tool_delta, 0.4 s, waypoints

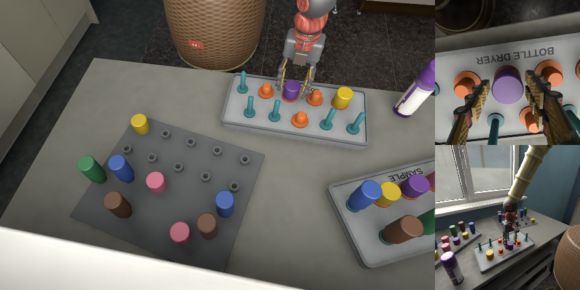R 196 644 575, 0 100 0, 95 0 -31, 58. Base. Camera 711, -4 86 51, 100 4 0

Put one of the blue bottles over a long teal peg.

R492498466 B500501500
